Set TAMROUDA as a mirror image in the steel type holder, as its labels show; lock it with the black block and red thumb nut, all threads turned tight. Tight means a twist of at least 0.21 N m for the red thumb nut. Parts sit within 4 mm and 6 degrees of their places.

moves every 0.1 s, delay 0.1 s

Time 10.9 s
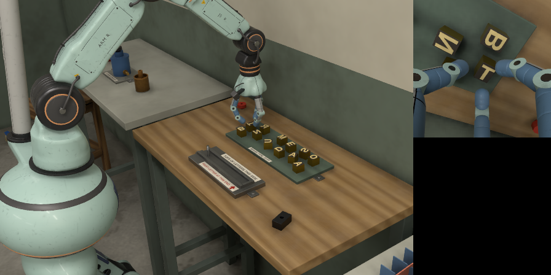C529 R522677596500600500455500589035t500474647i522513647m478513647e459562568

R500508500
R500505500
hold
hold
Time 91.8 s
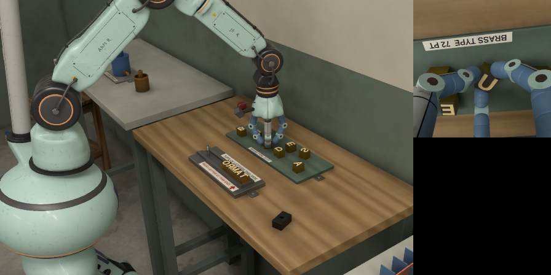C529 R531680566500600500509500600018t500490646i518509646m481510646e465563555

R500477499
R499471499500503500500
R495476497500510500500
R491486495500519500500i491498496m509498496
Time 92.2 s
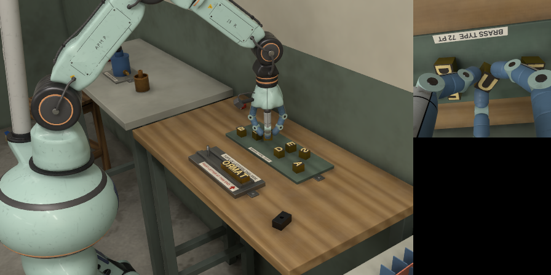C529 R531670566500600500513500599018t500490646i518509646m481510646e459558554

R486495492500529500500
R482499490500537499500
R479500488500543499500
R478499487500546500500t500503498
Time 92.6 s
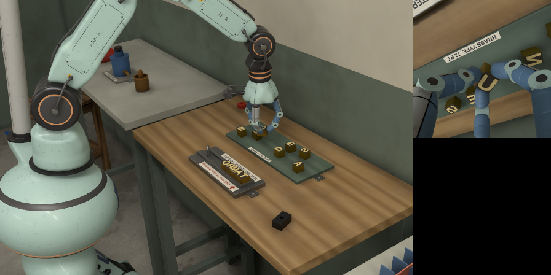C529 R524668562501600500557499582018t500490646i518510646m481511646e454553552

R478499488500545500500
R478500488500546500500
R479500487500545500500m510497497
R479499487500545500500i490498497
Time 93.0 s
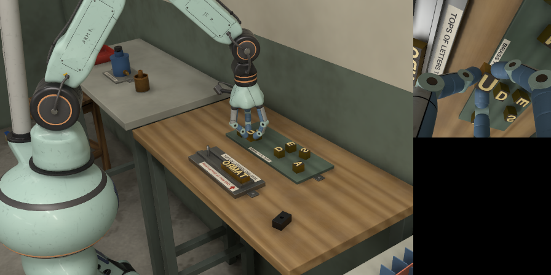C529 R516668557502600500594499535018t500490645i518510646m481511646e449549550

R478499488500546500500i490498496
R478500488500545500500
R478500487500545499500
R479500488500545499500t500502499
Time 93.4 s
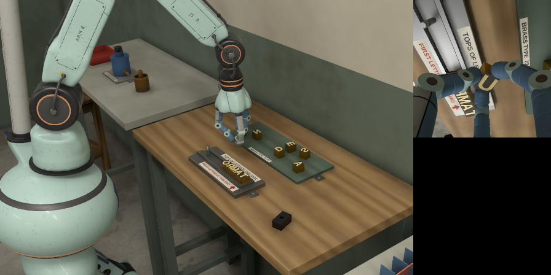C529 R505668551502600499592498461018t500490645i518510646m481511647e442544548

R481500490500540500500
R485502491500532500500
R490506494500522500500
R494510497500513500500
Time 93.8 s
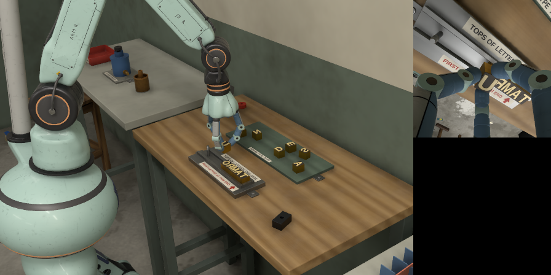C529 R498669546502600499558498419018t500490645i518510646m481511647e438542547

R497510499
R499507500
R500503500m510498496
hold
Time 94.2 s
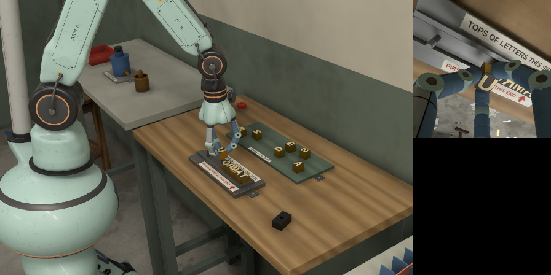C529 R497672546502600499552498414018t500490645i518510646m481511647e440543547

hold
hold
R500501500500501500500
R500502501
R500505501499501500500t500501500
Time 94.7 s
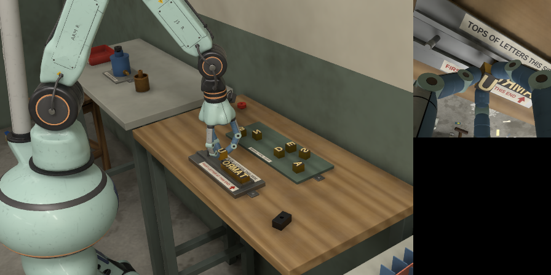C529 R497673546502600499551498414018t500490645i518510646m481511646e440543547

R500507501
R500509501499500499500
R500509500
R500509500
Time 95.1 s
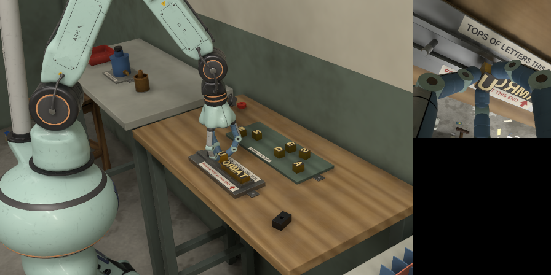C529 R497676546503600497551496414019t500490646i518510646m481511646e443545547

R500508500
R500506500
R500503500m511498496
R501501499
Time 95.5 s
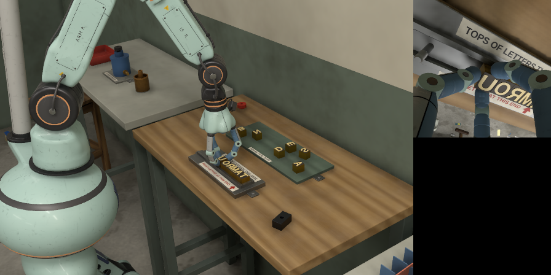C529 R497679546503600497551496414019t500490646i518510646m481511647e445546548

hold
R501500499
R501500499
R501500499
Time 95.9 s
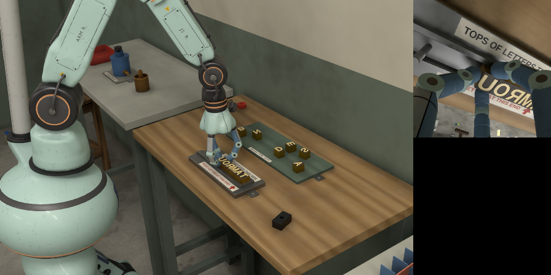C529 R497680545503600497551496414019t500490646i518510646m481511647e445546547

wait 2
Rt500501499i495499498m506499498
Rt500501500i499500500m501500500
Rt500498500i502501500m498501500
Rt500496500i504503500m497503500
Rt500485500i508505500m493505500
Rm493505499
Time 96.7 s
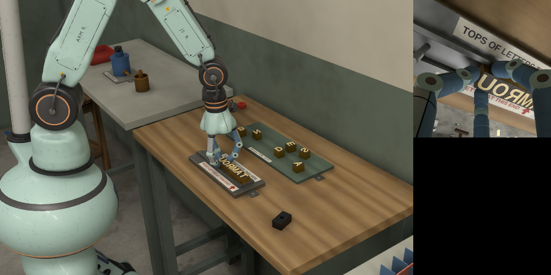C529 R497680545503600497551496414025t500487646i520511646m478512647e445546547

Ri502502501m497502500
Ri498500500m503499500
R500497500i497499500
R500491500
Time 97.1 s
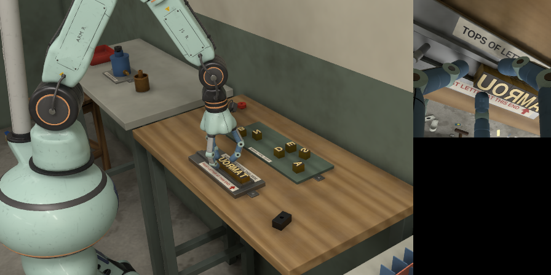C529 R497680545503600497551496414040t500474646i524514647m474515647e445546547

R500484500
R501477500
R508477501500499501500t500499500i501500500m499500500
R517486503500498501500
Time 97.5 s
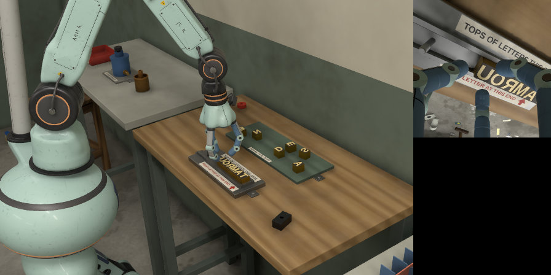C529 R498673545503600497551496414036t500474646i523513646m477513647e440543547

R529494506501497501500
R541499508501496501500
R550500510501494501500
R554501511501494501500
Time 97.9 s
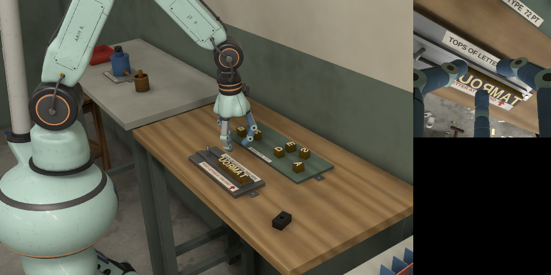C529 R512669548501600498555498417038t500473646i523513646m476513647e449549548

R553502510501494501500
R549503509501494500500
R538505507501495500500
R527509505
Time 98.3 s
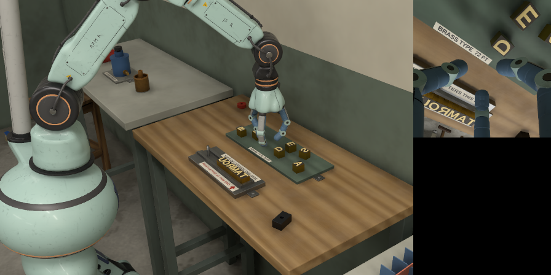C529 R532669553499600499562500422038t500473646i524513646m476513647e460558549

R515511503500498499500
R506509502500499499500
R501505500
hold
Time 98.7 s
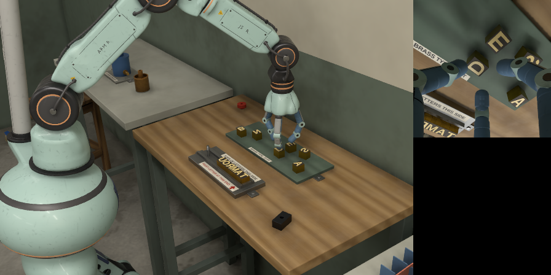C529 R539674555499600500564500424038t500473646i524513646m476513647e467564550

hold
hold
R500501501
R500504501
R500507501
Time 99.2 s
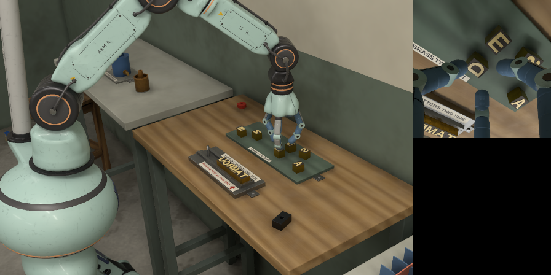C529 R539674555500600500564500423038t500473646i524513646m476513647e467564550

R499510501501501499500
R499511501
R500511500500500500500
R500508500
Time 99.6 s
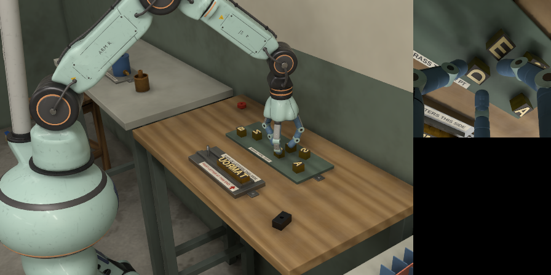C529 R539678555501600500564500423038t500473646i523513646m476513647e468566550

R500505500
hold
hold
Rt500504500i496498500m504498500
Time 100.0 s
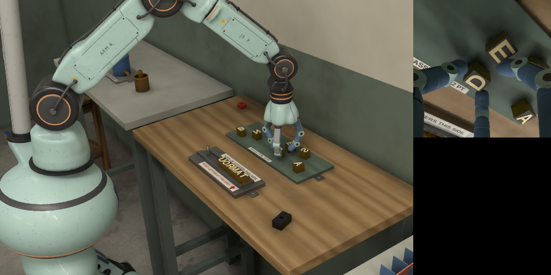C529 R539680555500600500564500423038t500473646i523513646m476513647e469567550

hold
Rt500504500i496498500m504498500
Rt500504500i496498500m505497500
Rt500499500i496498500m500499500
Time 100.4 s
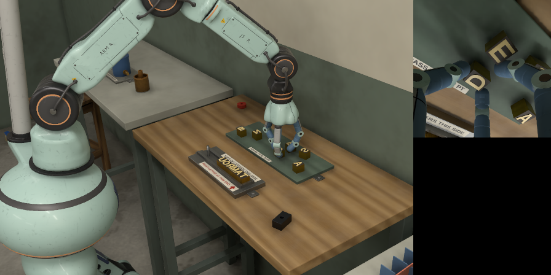C529 R539680555500600500564500423031t500477646i520511646m479512647e469567550

Rt500499500i496498500
Ri496498500m499500499
Ri496497500
Ri496497500
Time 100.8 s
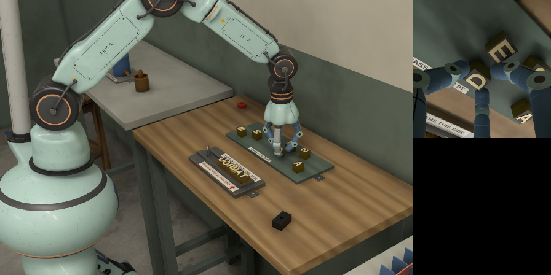C529 R539680555500600500564500423028t500476647i515509647m479512647e469567550

Ri496497500
Ri496498500
Ri496498500
Ri495498500
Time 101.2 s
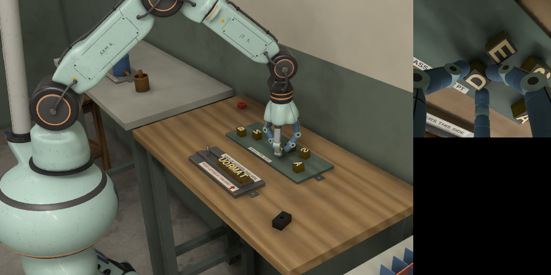C529 R539680555500600500564500423025t500476647i511506647m479512646e469567550

Ri495497500
Ri495497500
Rt500501500i498499499
Rt500505498i495497496m505497498
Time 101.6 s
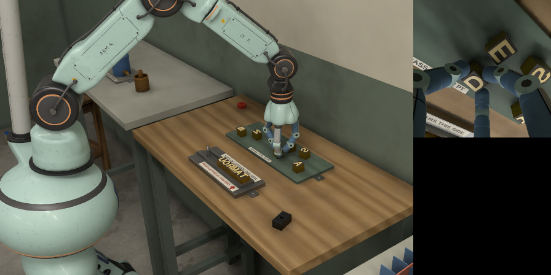C529 R539680555500600500564500423022t500476647i507504647m479512646e469567550

Rt500504499i496498497
hold
Rt500503499
Rt500504499i497498499m504497499
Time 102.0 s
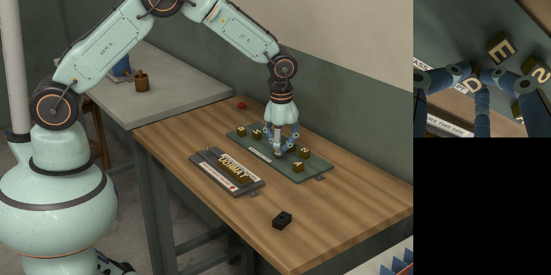C529 R539680555500600500564500423017t500478646i505503645m481511646e469567550

Ri497498498
Ri497497498
R500499500m505497498
R500495500t500504498
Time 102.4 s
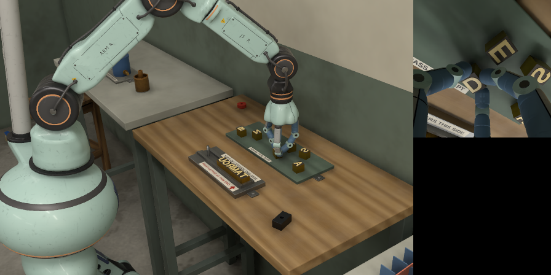C529 R539680555500600500564500423016t500478646i504503645m481511646e469567550

R500489500i496498498m505496498
R500479500t500505498
R498473500500498500500
R494476499500493500500i496497497m505495497
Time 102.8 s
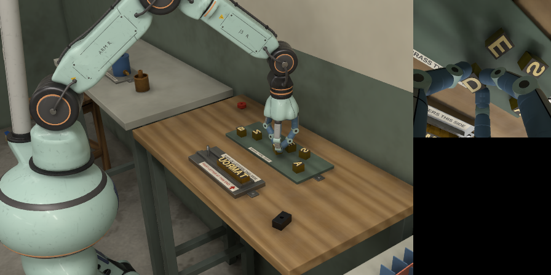C529 R539674555501600500564500423016t500478646i504503645m482511646e466563550

R488484499500486500500t500506498m506495497
R481492499500477500500
R473497499500469501500
R468500498500463501500
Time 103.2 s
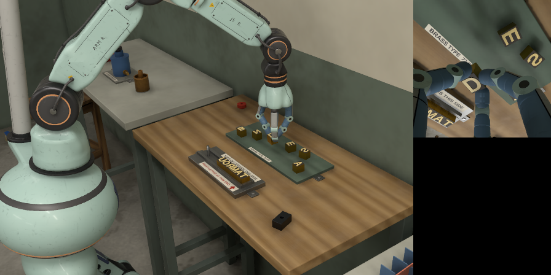C529 R534668554501600500579499438015t500478646i504502645m482511646e461558549

R466500498500460500500
R464499498500458500500
R464499498500457501500
R465500498500458501500
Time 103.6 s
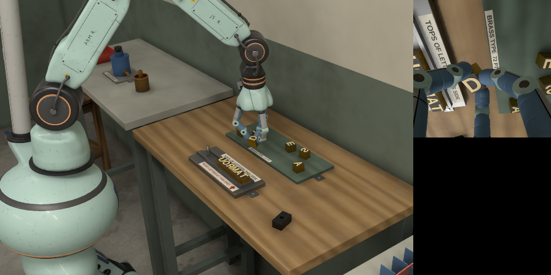C529 R518668553501600500600499500015t500478646i504502645m482511646e449549549

R465500498500458501500
R465499498500459501500
R466500498500460501500
R471501498500465500500
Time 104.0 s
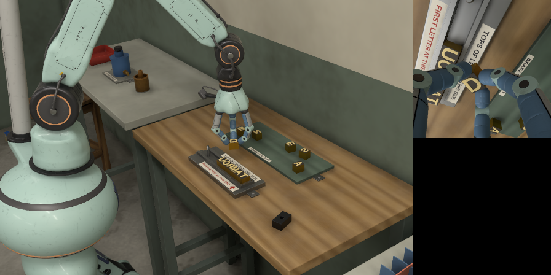C529 R503668552500600500581500559015t500478646i504502645m482511646e440543548

R478503498500473500500
R486507499499483501500
R492510499499491501500i497497499m506494497
R497509500500496501500
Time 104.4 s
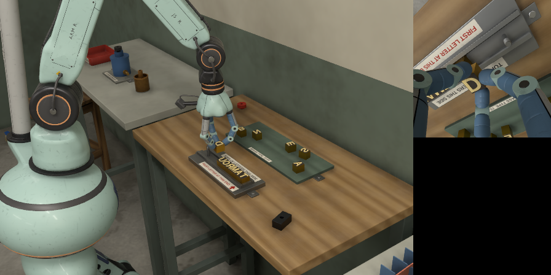C529 R494670551500600499556501583015t500478646i504502645m482511646e438542548

R500506500
hold
hold
hold
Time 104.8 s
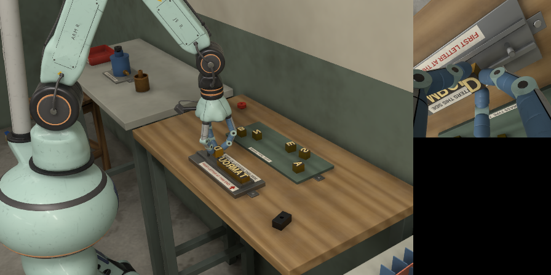C529 R494673551499600500554501584015t500478646i504502646m481511646e439543548

R500501500499500499500
R500502500499499498500
R499504501499498498500
R499507501498498498500
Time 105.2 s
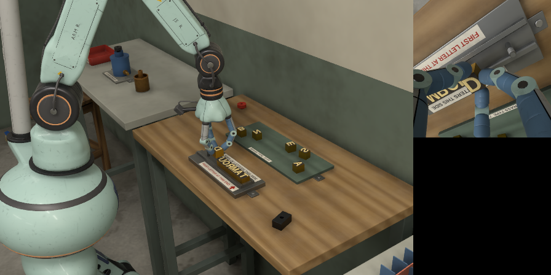C529 R494673551501600499553500585015t500478646i504502646m481511646e439543549

R499509501
R500509500
R500509500
R500508500
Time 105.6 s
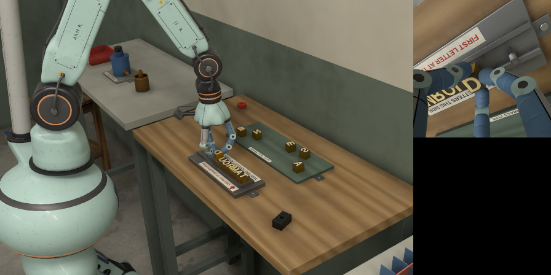C529 R494677551503600497552501585015t500478646i504502646m481511646e442544549

R500505500
R500503500
R500502499
hold
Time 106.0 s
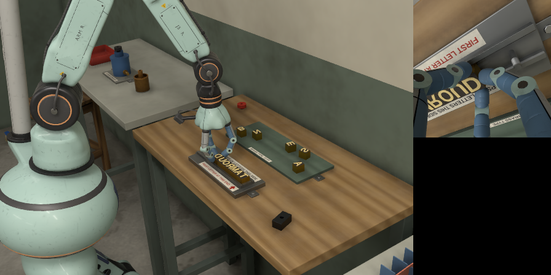C529 R494679551503600497552501585015t500478646i504502646m481511646e443545550

R501500498
hold
hold
hold
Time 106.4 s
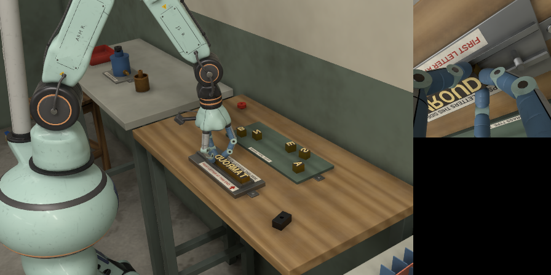C529 R494679551503600497552501585015t500478646i504502646m482511646e443545549

R501500498t500503499i498499499m503497499
R502500497t500501500i499500500m500500501
R502500496t500498500i502501500m498501500
R503500495t500495500i503501500m496501500
R503500495t500493500i509505499m494502500
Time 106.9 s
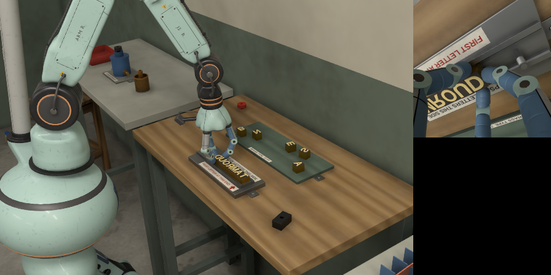C529 R494679550503600497552501585022t500476646i509505648m480512646e444545549

R503499496t500495500i516509498m494502500
R502495497t500501500i516509497m498501500
R501489499i511506499m502499500
R500481500i503502501
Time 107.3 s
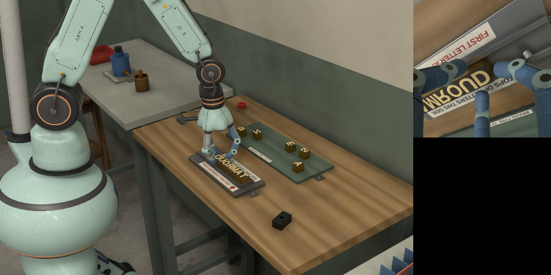C529 R495677548503600497552501585038t500474646i524514645m476514646e442544548

R502476500500502500500i500500501m501499500
R508481498500509500500t500504499i494497499m505497498
R515491496501518501500t500499500i498499500m499500500
R523497493502528501500
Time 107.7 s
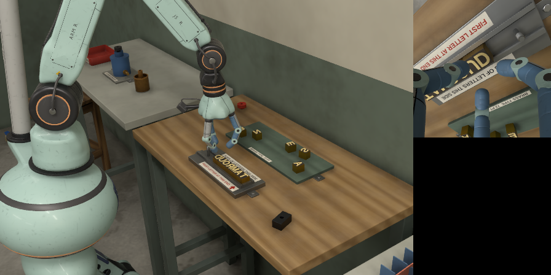C529 R498669548503600497560501580032t500476646i522513646m480512646e438542548

R531499491503536501500
R535500490503540502500m499501501
R537501489502544503500
R538501489502546503500
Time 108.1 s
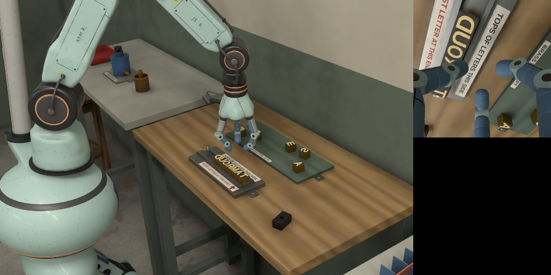C529 R513669544498600501596501528036t500474646i522513646m477513647e450549545

R537501489502545503500
R537500489502545503500
R536500489502544504500
R537500489502544505500
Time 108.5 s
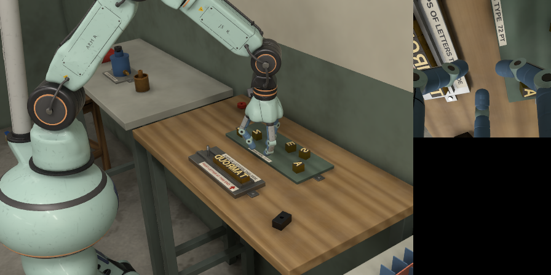C529 R529669540495600507592508463036t500474646i522513646m477513647e461558541

R537501489502544505500
R533502490502540505500
R529503491502535505500
R521507494501525504500
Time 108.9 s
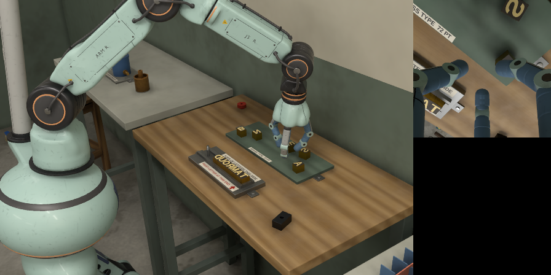C529 R544670536492599514554516417036t500474646i522513646m477513647e472569537

R513511496500516502500
R506509498500508500500
R502506499
R500503500
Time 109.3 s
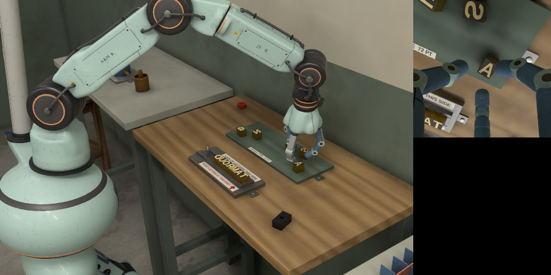C529 R547673535493598516540517410036t500474646i522513646m477513647e475574535

R500502500500500500500
hold
hold
R500501500
R500503500
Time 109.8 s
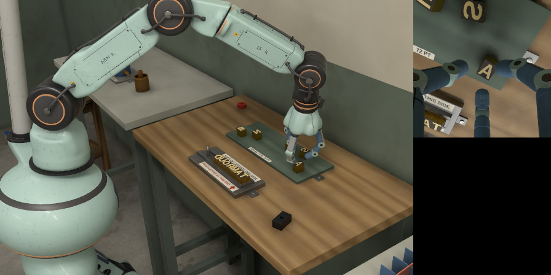C529 R548674535493598516540517410036t500474646i522513646m477513647e475574535

R500507501
R500510501
R500511500
R500510500
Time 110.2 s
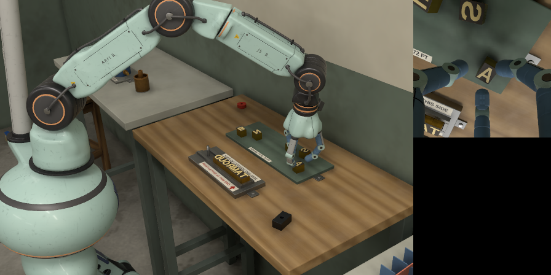C529 R548677535493598516540517410036t500474646i522513646m477513647e476576535

R500508500500500499500
R500505500
hold
hold
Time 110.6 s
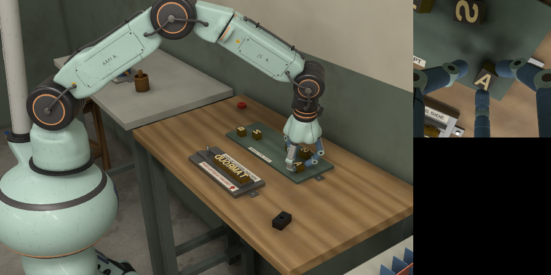C529 R548680535493599516540517410036t500474646i522513646m477513647e477576535

Rt500504500i497498500m505497499
hold
Rt500505500i497498501m505497500
Rt500505500i497498500m501499500
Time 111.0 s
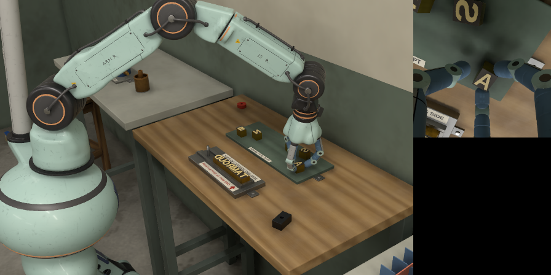C529 R548680535493599516540517410029t500478646i520511646m481511647e477576535

Rt500504500i501501500m499501500
Rt500505500m499501500
Rt500504500
Rt500504500
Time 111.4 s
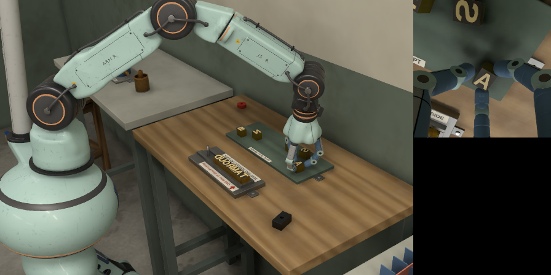C529 R548680535493599516540517410026t500484646i521512647m480511647e477576535

Rt500505500
hold
Rt500505500
Rt500505500
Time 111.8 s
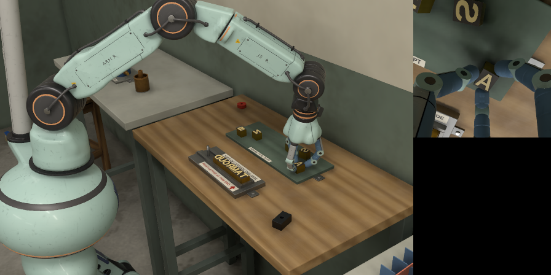C529 R548680535493599516540517410024t500488647i521512647m480511647e477576535

Rt500505500
Rt500505500
Rt500501499i498499499m502499499
Rt500504497i493496497m507496497
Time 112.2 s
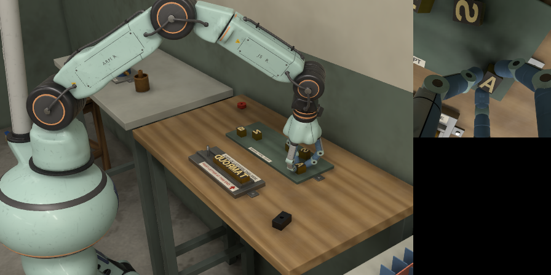C529 R548680535493599516540517410020t500493647i521512646m480511647e477576535

Rt500506497i490495497m511494496
Rt500506497
Rm509496497
Ri492496497
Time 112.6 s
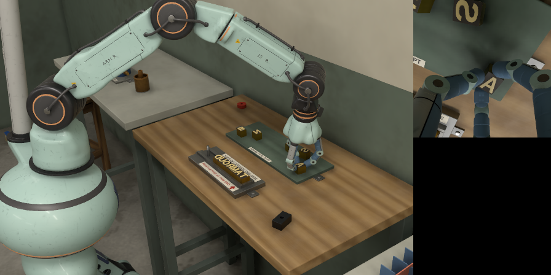C529 R548680535493599516540517410016t500495645i519511646m482510646e477576535

Rt500504498
R500500500
R500495500
R500488500
